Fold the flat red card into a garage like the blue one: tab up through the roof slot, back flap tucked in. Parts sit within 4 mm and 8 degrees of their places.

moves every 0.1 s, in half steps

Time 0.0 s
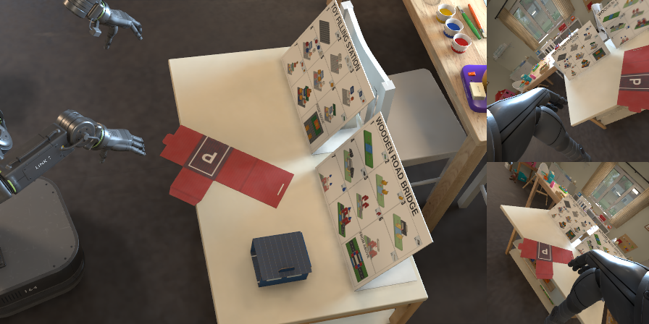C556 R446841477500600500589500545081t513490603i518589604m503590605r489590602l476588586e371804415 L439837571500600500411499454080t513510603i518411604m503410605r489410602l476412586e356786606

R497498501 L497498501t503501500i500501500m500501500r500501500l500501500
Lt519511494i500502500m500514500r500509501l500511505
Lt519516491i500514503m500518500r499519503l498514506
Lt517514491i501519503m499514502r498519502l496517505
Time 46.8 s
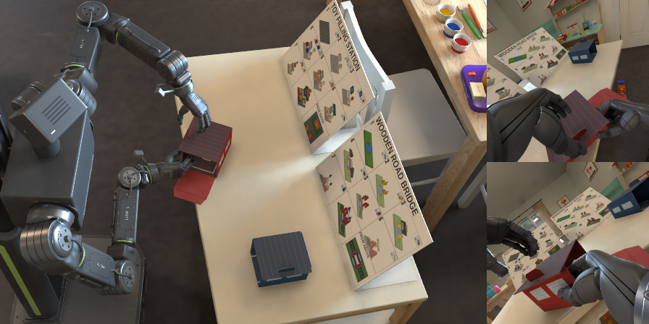C556 R485906524541516590591498459016t512526604i519554605m505554605r491534549l481535544e441911422 L489885533486597482410495544049t513495605i518434605m503434605r489433602l477431592e414843595

R485494457i501511500m500511500r500499503l501497504e473514465 Lt500497500i500502500m500501500
R478494442499500497500t501494500r500500502l501499505e465518449 Lt501485499i500509499m500504499
R476496430496496490500r500500502 Lt500497500i500499500m500499500
R479496429490492481500 Lt500490499i500502500m500501500
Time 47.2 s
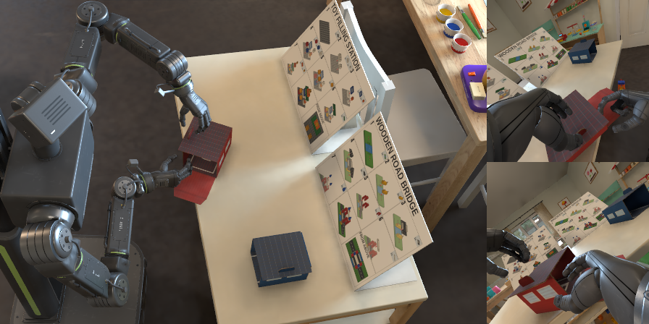C556 R482906515541516590591494460033t513517604i520562605m505562605r491534553l482533549e437914414 L489885533486597482410495544037t513485605i518437605m503435605r489433602l477431592e414843595

R484500438483488472500r500500502l500500501 Lt500503500i500495501m500498501
R488502450479486468500r500500502 Lt500503500i500497500m500499500
R491504458477484465500
R492504462477482465500l500500501e530476437
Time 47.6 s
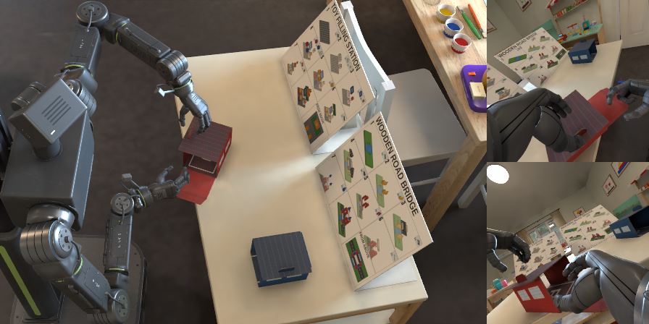C556 R480906506537520591591474469033t513517604i520562605m505562605r491534555l482533549e439912401 L489885533486597482410495544041t513487605i518434605m503434605r489433602l477431592e414843595

R492504462478482463500r500500501e530472437
R492504462478482463500e529470438 L499500497
R492504462478482463500 L499502497
R492502462477482465500 L498504499
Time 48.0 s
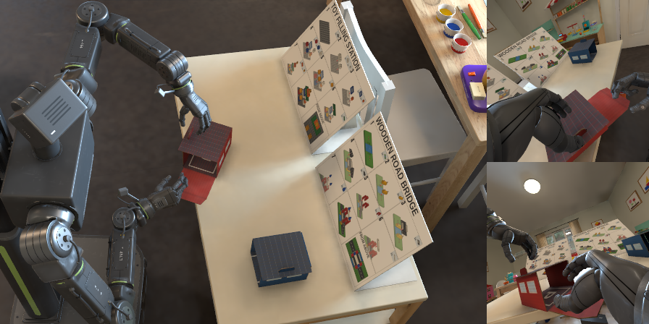C556 R478907500532525591586451484033t513517604i520562605m505562605r491534555l482533550e443907391 L489885533486597482410495544041t513488605i518433605m503434605r489433602l477431592e414843595

R492502462476482464500 L496506499
R493502463476482464500 L496506499
R493504465478482463500 L496506499
R493506465478482463500 L498506499
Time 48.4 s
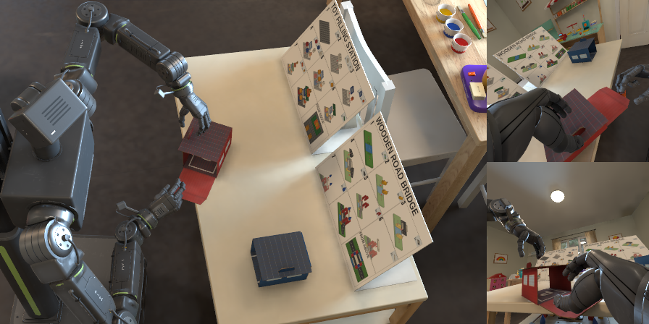C556 R477908494528531591574433500033t513517604i520562605m505562605r491534555l482533550e446902381 L489887533486597482410495544041t513488605i518433605m503434605r489433602l477431592e414844595

R494508467477482465500e519462458 L498506499
R495510470477482465500e522462461 L498508499
R500512474477482465500e522462468
R502516475477484465500e520466471 L498506499
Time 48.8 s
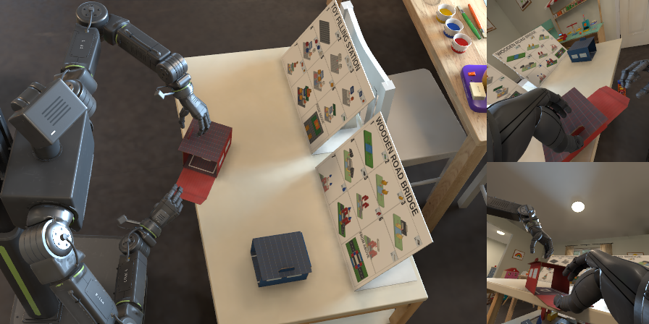C556 R477910489526538589558421517033t513517604i520562605m505562605r491534555l482533550e449896375 L489888533486597482410495544041t513488605i518433605m503434605r489433602l477431592e414844595

R505518478476484462500 L499504497
R505522483476482464500 L499504497
R508524486476482464500e532464491 L499502497
R509526489477482465500e534464496 L496502499
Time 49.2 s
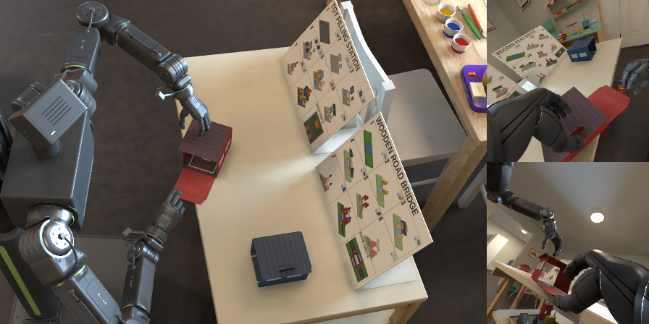C556 R478914486526545586538414533033t513517604i520562605m505562605r491534555l482533550e453891371 L489889533486597482410495544041t513488605i518433605m503434605r489433602l477431592e414844595

R508526490477482465500e532466500
R510526491479484468500e528472500
R507520492483488474500
R505514493488492482500
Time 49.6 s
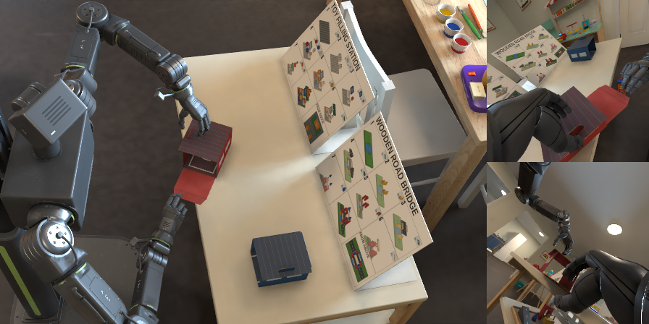C556 R479918485528549582519413546033t513517604i520562605m505562605r491534555l482533550e458886371 L489889533486597482410495544041t513488605i518433605m503434605r489433602l477431592e413844595

R501506496493494491500
hold
hold
hold
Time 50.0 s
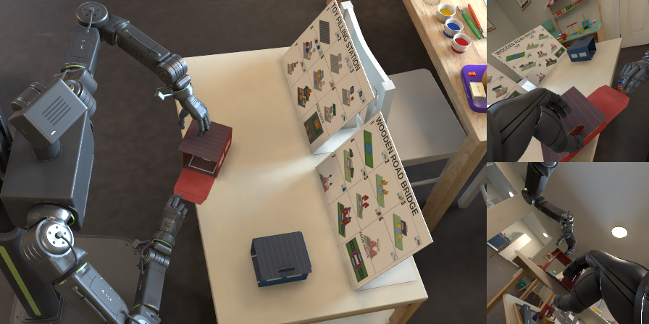C556 R480919485527551582516414548033t513517604i520562605m505562605r491534555l482533550e459884371 L489889533486597482410495544041t513488605i518433605m503434605r489433602l477431592e413844595

R501498509499504497500t500503500i500498500m500497500 L500502500t500497500i500503500m500503500r500503500l500502500
R503498519497506497500t500505500i500496500m500495500 L500508500t500495500i500505500m500505500r500505500l500504500
R507498531495510496500i500496500m500495500 L500514500t500495500m500505500r500505500l500504500
R508498538495510496500t500504500i500496500m500495500 L499518497t500495500i500504500m500505500r500505500l500504500
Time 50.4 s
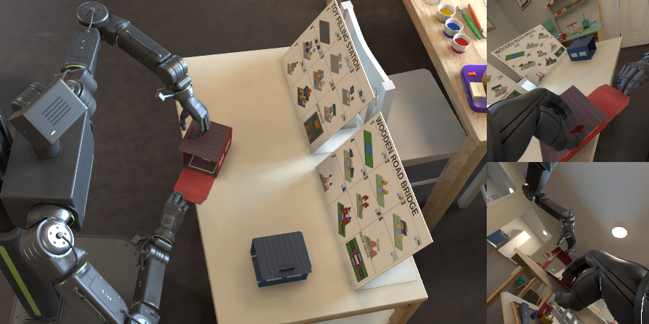C556 R481919488531552580516414549025t513521604i520559605m505557605r491534555l482533550e458887373 L489891533486597482410495544032t513483605i518438605m503439605r489437602l477435592e414844595

R509498536495510496500t500504500i500496500m500495500 L499520497t500496500i500504500m500505500r500505500l500504500
R506498528495510496500t500504500i500496500m500495500 L498520499t500496500i500504500m500505500r500505500l500504500
R504498517t500504500i500496500m500495500 L498514499t500496500i500504500m500505500r500505500l500505500
R500498506497504497500t500504500i500496500m500495500 L498508499t500495500i500504500m500505500r500505500l500505500
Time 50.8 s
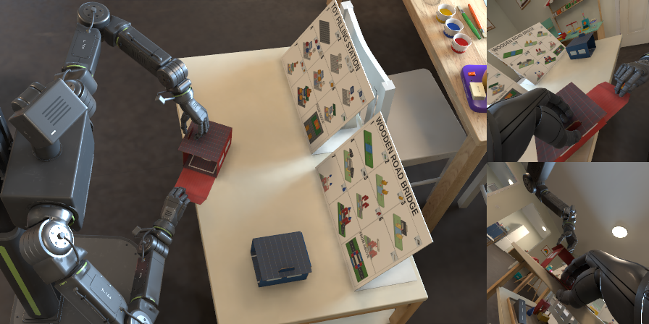C556 R482919493536553577517415550014t513526604i520554605m505551605r491534555l482533550e457891377 L489894533486597482410495544022t513479605i518443605m503445605r489444602l477441592e414844595

R499496502496502499500t500504500i500496500m500495500 Lt500495500i500504500m500505500r500505500l500505500
R498496499496500500500t500504500i500495500m500495500 L499502497t500495500i500504500m500505500r500505500l500505500
R502494501490502504500t499504500i500495500m500495500 Lt500495500i500504500m500505500r500505500l500506500
R502490501483502506500t499504500i500495500m500494500 Lt499500500i500504500m500505500r500505500l500506500
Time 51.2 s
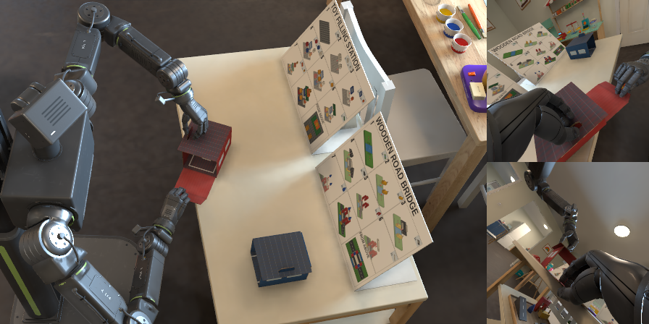C556 R482918493536556574518418553006t513529605i520548605m505547606r491534555l482533550e457891377 L489894533486597482410495544012t513474605i518448605m503451605r489450602l476448592e414844595

R501488503475500507500t499500500i500495500m500500499 Li500504500m500505500r500505500l501506500
R500486506470498510500i500495500m500500499 Li500505500m500505500r500505500l501506500
R499486508465498512500t501508498i500498499m500495498 Li500505500m500505500r500505500l500506500
R499488508458500513500t502521493i498494497m499489496r500500498l501500498 Li500505500r500504500
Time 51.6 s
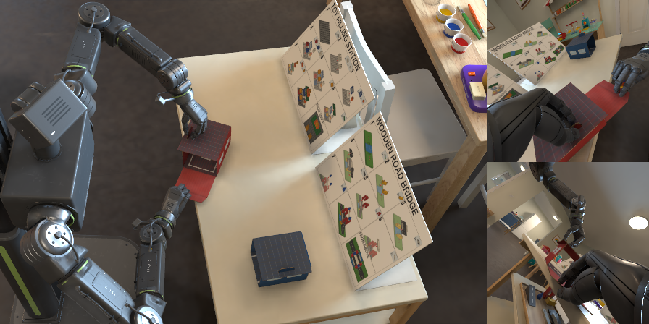C556 R483917494532570564522429566003t512529605i520545606m505545606r491534555l482533550e463885377 L489894533486597482410495544007t512476605i518453605m503458605r489456602l477455592e414844595

R500490506455500516500t504530486i497489494m499486493 Li500505500
R500494504453500515500t504529485i497488494m498485491r500500497l501500498 L496502499t501492498i500502499r500504500l500504500
R502494505453500515500t504526486i498488494m499484490l500500498 L498504499t502481494i499507496m500503498
R501494507453500515500r500500498l500500498e568366577 L498506499t503472488i499511494m501506497
